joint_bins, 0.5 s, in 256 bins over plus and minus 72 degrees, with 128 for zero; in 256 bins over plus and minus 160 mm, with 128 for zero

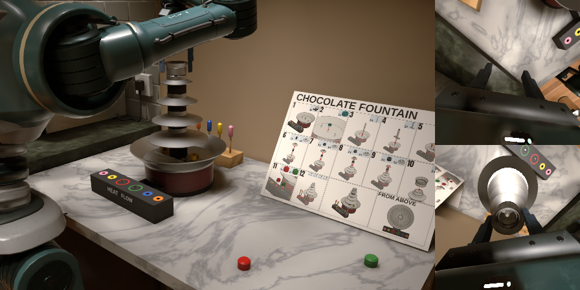R joints 104 19 -83 89 -77 102 -151, 448 -37 332, 0 -1 -100, -69 73 -1, 61. L joints 122 64 -124 116 -79 75 -13, 409 280 212, 4 -8 -100, -86 -50 1, 64. Torso joints 505. Base. Camera -318 -813 487, 73 60 -32, 64 -77 1

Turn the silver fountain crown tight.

130 128 126 128 130 127 166 130 128 128 128 128 128 128 128 148 128 128 128 128
